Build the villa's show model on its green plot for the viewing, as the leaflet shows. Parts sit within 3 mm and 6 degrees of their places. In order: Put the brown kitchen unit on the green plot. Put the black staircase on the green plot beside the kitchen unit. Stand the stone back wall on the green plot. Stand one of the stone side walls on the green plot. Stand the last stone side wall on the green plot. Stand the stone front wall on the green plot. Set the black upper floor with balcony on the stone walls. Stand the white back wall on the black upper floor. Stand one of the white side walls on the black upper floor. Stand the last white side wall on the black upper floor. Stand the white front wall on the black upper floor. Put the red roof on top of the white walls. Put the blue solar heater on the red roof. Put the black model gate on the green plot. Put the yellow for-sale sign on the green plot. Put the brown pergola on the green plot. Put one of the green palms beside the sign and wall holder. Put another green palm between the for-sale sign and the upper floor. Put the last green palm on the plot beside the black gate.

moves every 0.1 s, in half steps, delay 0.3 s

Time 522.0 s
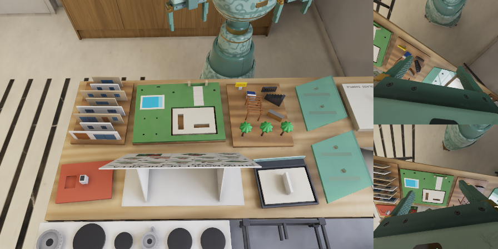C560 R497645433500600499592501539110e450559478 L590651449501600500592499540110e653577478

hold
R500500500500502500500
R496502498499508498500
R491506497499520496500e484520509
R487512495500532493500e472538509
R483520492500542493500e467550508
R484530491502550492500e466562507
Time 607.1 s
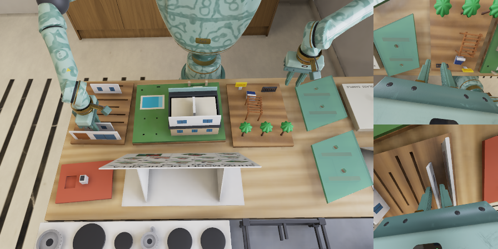C560 R409707367499600499499499400005e394617429 L591680395501600500402501519026e648603433

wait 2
R500488500
R500474500
R506454501500504500500
R517440503500510500500
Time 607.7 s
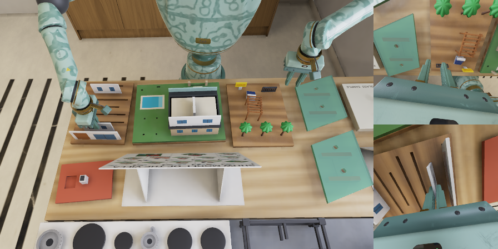C560 R409707367499600499499499400005e394616429 L591680395501600500402501519026e648603433

R539442507502524499500
R561452511502536499500
R580452511500548500500
R588450512501558497500
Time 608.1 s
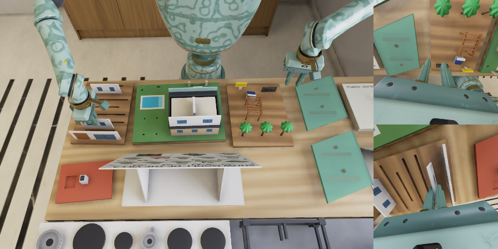C560 R411696367499600499492499400005e391611431 L591680395501600500402501519026e648603433

R591448513501562497500
R590448514499560498500
R591450513499560498500
R591450513501562497500
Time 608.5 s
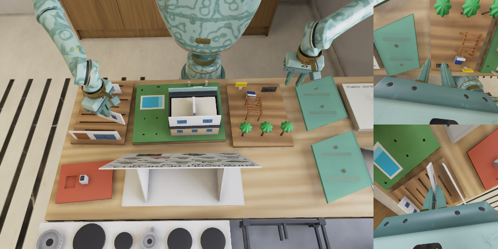C560 R427687370500600499460499408005e392608429 L591680395501600500402501519026e648603433

R590450514501562497500
R591448513499562498500
R591448513500562500500
R587450513500560500500
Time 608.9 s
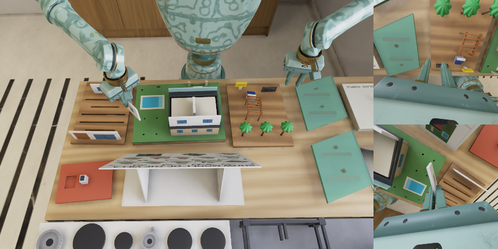C560 R449675373500600497419499441005e398605422 L591680395501600500402501519026e648603433

R578456512499548498500
R567464510499534498500
R546486507500520500500
R528510505500510500500
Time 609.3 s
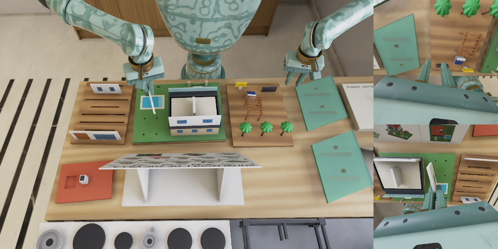C560 R467665375499600496402499478005e406603415 L591680395501600500402501519026e648603433

R517544503
R511570502
R506580501
R503574501
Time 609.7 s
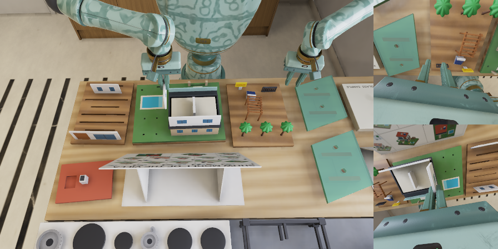C560 R478661377499600496400499496005e413603410 L591680395501600500402501519026e648603433

R501554502
R499532503
R499514503
hold
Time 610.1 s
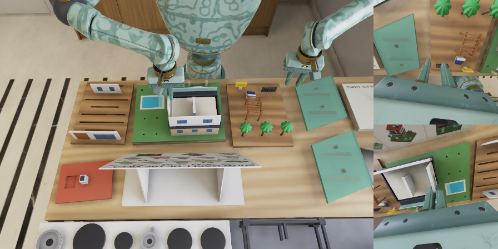C560 R480678377499600496400499496005e415612409 L591680395501600500402501519026e648603433

hold
hold
R499500498
R499504498500502500500
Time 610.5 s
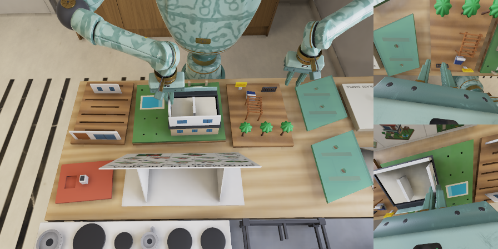C560 R480682377499600496400499496005e416615409 L591680395501600500402500519026e648603433

R501508497
R501510497
R499510498
R499508498502500499500
R501508497
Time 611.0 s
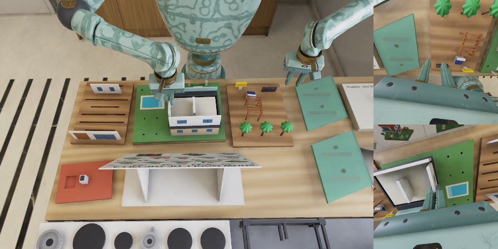C560 R480684376499600496400499497005e416616409 L591680395501600500402501519026e648603433

R499508496503500501500
R501508497506500501500
hold
R500500500
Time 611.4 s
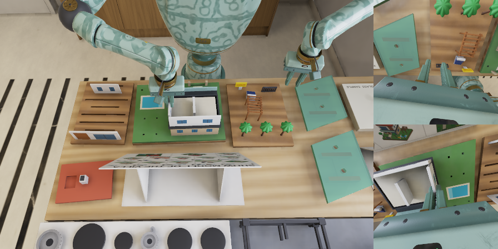C560 R480686376499600497400499497005e417617409 L591680395501600500402501519026e648603433

hold
hold
R500500500500500500515
hold
hold
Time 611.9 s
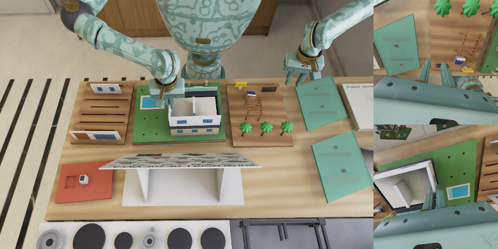C560 R480687375499600499400499497005e417618409 L591680395501600500402501519026e648603433

hold
R501496502
R500486500
R498470501
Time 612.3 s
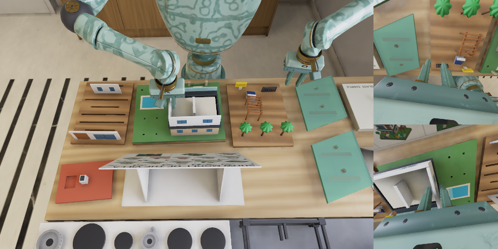C560 R480687375499600499400499497020e417618409 L591680395501600500402501519026e648603433

R498452501
R495446503
R479456512500504500500
R458476524500514500500
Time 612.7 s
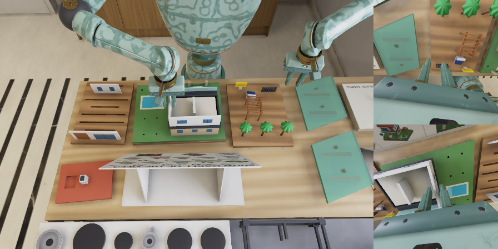C560 R480681375499600499400499497020e417614408 L591680395501600500402501519026e648603433

R434494535500532500500
R418508544500550500500
R412516548500558500500
R412520548503562501500
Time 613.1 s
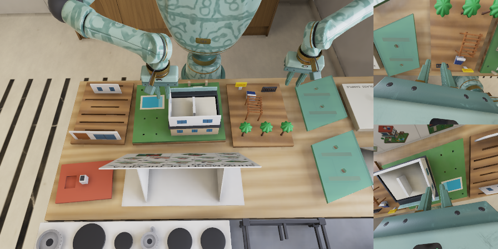C560 R471675380499600499401499510020e407611414 L591680395500600500402500519026e648603433

R414524547503564501500
R414526547501564502500
R412526548500566500500
R412526548500566500500
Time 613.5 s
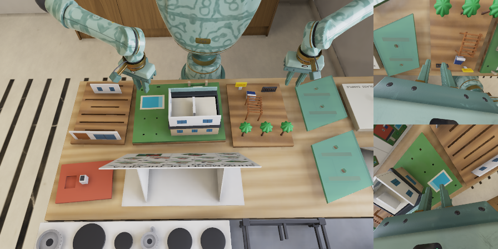C560 R451679390500600499416500554020e392614431 L591680395500600500402500519026e648603433

R414526547501564502500
R414526547501564502500
R415530546500564500500
R418534544500558500500
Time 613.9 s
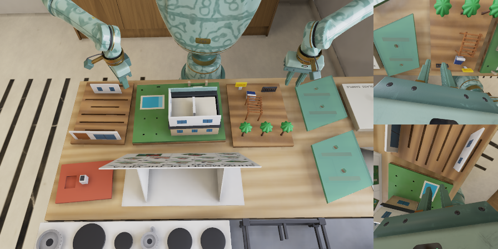C560 R432685401499600499453500588020e382615451 L591680395500600500402500519026e648603433

R430536539501544502500
R444536531501530502500
R466532518500516500500
R486522507
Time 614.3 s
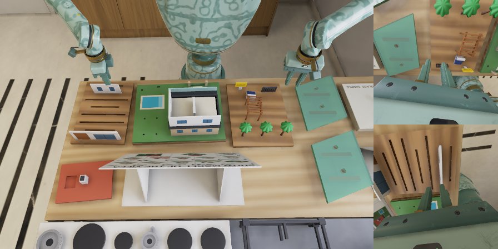C560 R414693411499600499494500600020e378612468 L591680395500600500402500519026e648603433

R495510503
hold
R501500502
hold
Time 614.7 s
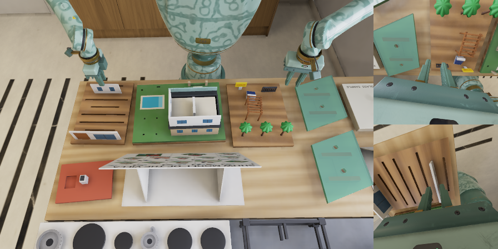C560 R409698413500600500502500600020e377612471 L591680395501600500402500519026e648603433

hold
R500508500
R500518500
R500530500
R500538500
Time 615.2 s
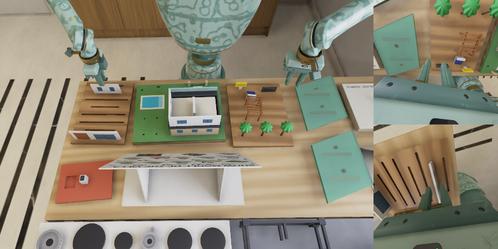C560 R409699413499600500501500600020e377612470 L591680395501600500402501519026e648603433

R500532500
R500520500
R500512500
R500506500
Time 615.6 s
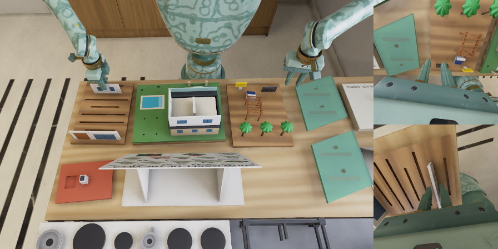C560 R409706413499600500501500600020e378615468 L591680395501600500402501519026e648603433

hold
hold
R500500500500500500480
hold
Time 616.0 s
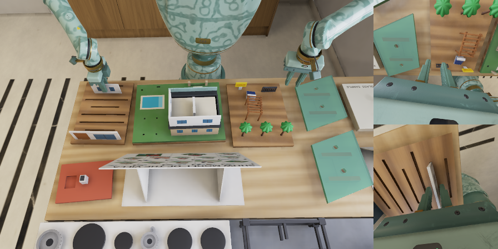C560 R409708413499600500501500600020e378616467 L591680395501600500402501519026e648603433

hold
hold
hold
hold
R500488500
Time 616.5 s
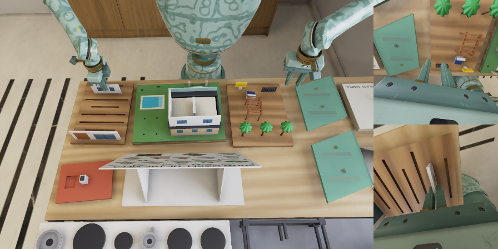C560 R409708413499600500501500600005e378616467 L591680395501600500402501519026e648603433

R501472502
R504450499
R512432497500496500500
R532422490500488500500
R553420485500480500500
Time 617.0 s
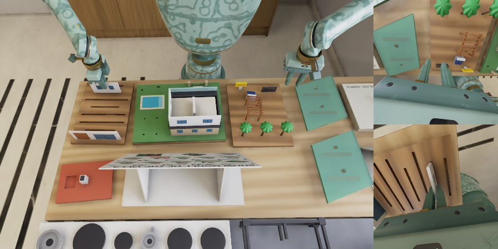C560 R410702413499600499501501600005e378614469 L591680395501600500402501519026e648603433

R570432479501472502500e505500455
R582442475501466502500e509504436
R588454473500464500500e517510423
R591464474500464500500e523512416
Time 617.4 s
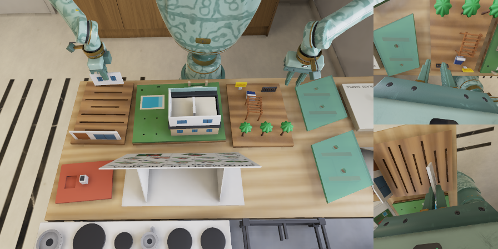C560 R420685410499600499487501599005e378612466 L591680395501600500402501519026e648603433

R594466472500464500500e533512407
R594468472500464500500e541506404
R596468470500464500500
R594468472500464500500
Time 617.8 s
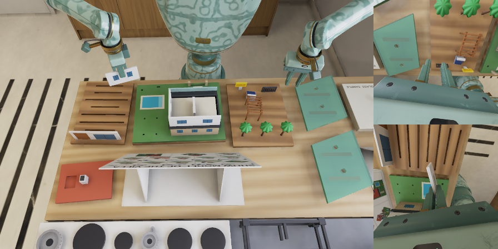C560 R440676404498600499460500592005e383614447 L591680395501600500402501519026e648602433

R593468473500464500500
R594468472500464500500
R594470472499464498500
R593470473499464498500
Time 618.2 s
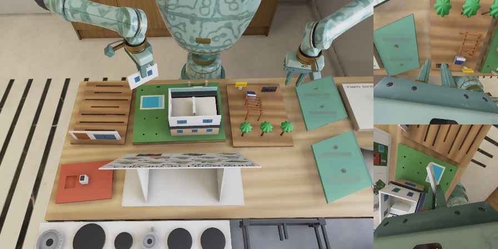C560 R461669397497600499436499577005e396613425 L591680395501600500402501519026e648603433

R592468471499464498500
R594468472499464498500
R594468472497464499500
R594470472497464499500
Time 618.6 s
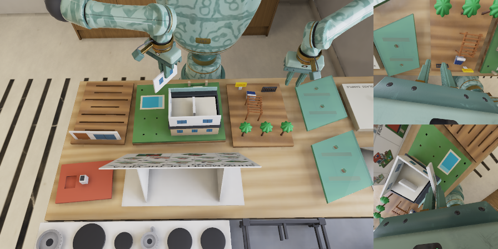C560 R483662391498600498417499556005e414609410 L591680395501600500402501519026e648603433

R593480473499464498500
R591494474499464498500
R584514474497468499500
R570538479497470499500
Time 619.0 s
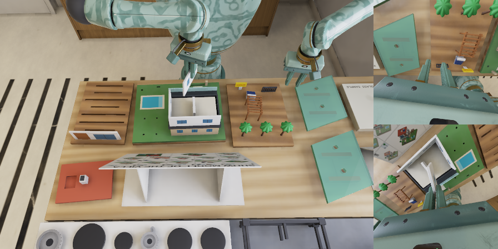C560 R504656385498600497405499531005e434603400 L591680395501600500402501519026e648603433

R554566483499472498500
R537582487499476498500
R522584492499482498500
R509578496499488498500
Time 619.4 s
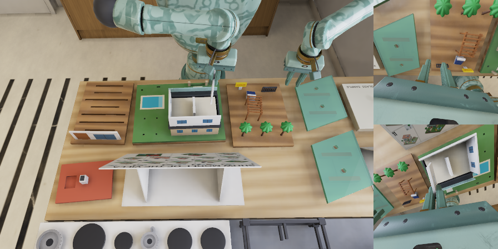C560 R520664380498600496400498507005e450606398 L592680395501600500402501519026e648603433

R503558498
R500532500
R498514501
hold
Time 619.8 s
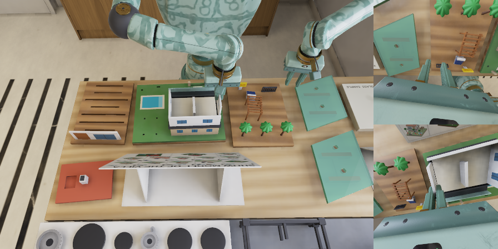C560 R523681378499600496400499497005e455616399 L591680395501600500402501519026e648603433

hold
hold
R500502500
R499506498
R499510498
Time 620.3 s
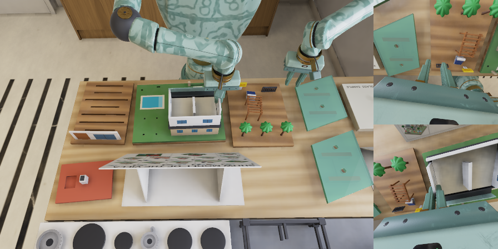C560 R523683378499600495400499497005e455617399 L591680395501600500402500519026e648603433

R499510498
R502508499
R501508497502498499500
R501510497
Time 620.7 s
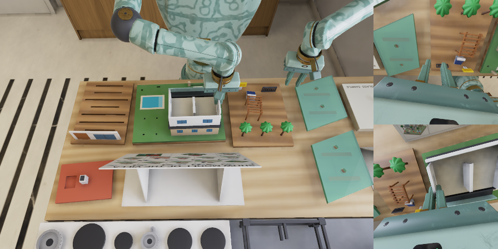C560 R523685378499600496400499497005e455618399 L591680395501600500402500519026e648603433

R501510497504500499500
R501508497
hold
R500502500500500500500
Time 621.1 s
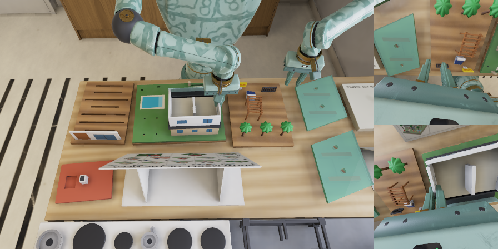C560 R523687377499600498400499496005e456619399 L591680395501600500402501519026e648603433

hold
hold
R500500500
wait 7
R500500500500500500515
hold
hold
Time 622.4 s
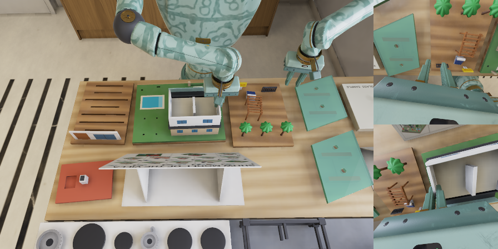C560 R523687377499600499400499497005e456620399 L591680395501600500402501519026e648603433

hold
hold
R498490501
R498478501
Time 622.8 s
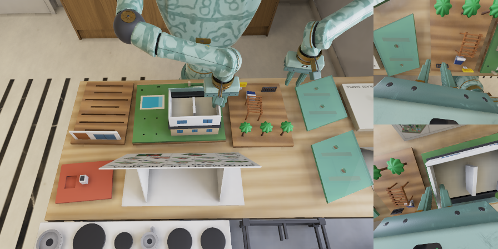C560 R523687377499600499400499497020e456620399 L591680395501600500402500519026e648603433

R498456501
R497436499
R481436496500496500500
R458446495500492500500
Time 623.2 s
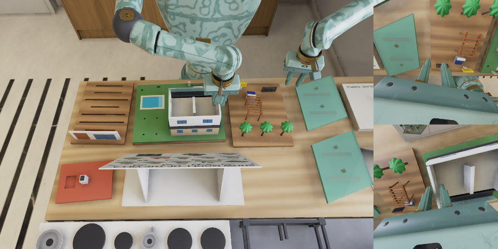C560 R523682377499600499400499497020e455616399 L591680395501600500402500519026e648603433

R430466490500482500500
R408484486501472502500
R397500484501464502500
R397510484500460500500
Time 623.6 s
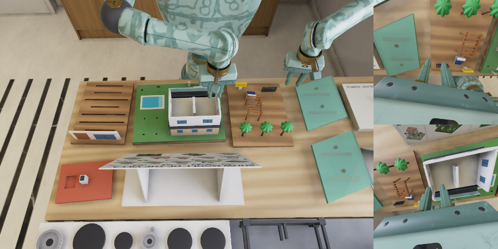C560 R514670375499600498401499489020e446608398 L591680395500600500402500519026e648603433

R397516484500458500500
R397516484501456502500
R398516483501458502500
R399518484500458500500
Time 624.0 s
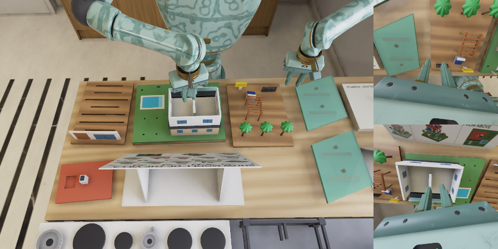C560 R491672372499600499408499460020e427605403 L591680395500600500402500519026e648603433

R399518484500458500500
R397518484501458502500
R399516484500458500500
R397518484500456500500
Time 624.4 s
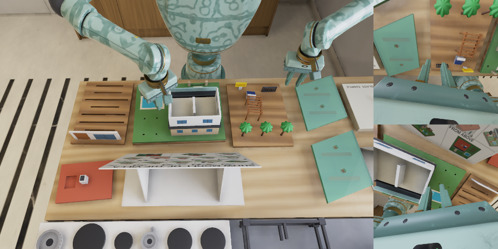C560 R471676368499600499424499435020e416604408 L591680395500600500402500519026e648603433

R397518484500458500500
R399516484498458501500
R399518484499458503500
R398520483501458502500
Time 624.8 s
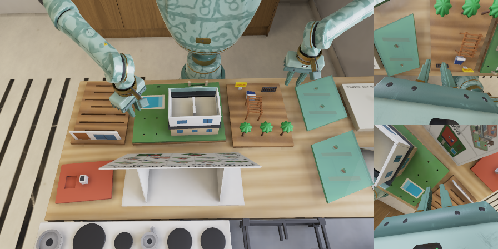C560 R445680364500600500452500412020e402604418 L591680395500600500402500519026e648603433

R402528485500458500500
R405536485498460501500
R418546486498470501500
R437552490500482500500
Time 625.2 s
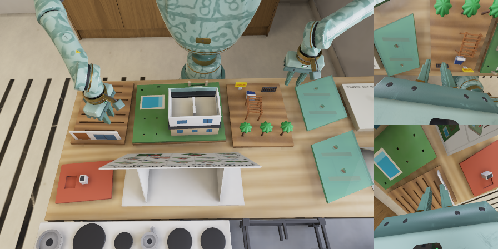C560 R423685360499600500482500402020e397605423 L591680395500600500402500519026e648603433

R463546496500490500500
R484532499
R497516499
hold
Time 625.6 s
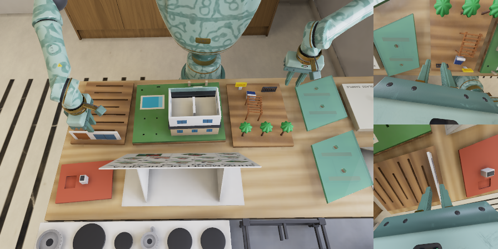C560 R409696358500600500498500400020e397611423 L591680395501600500402501519026e648603433

hold
hold
R500506500
R500516500
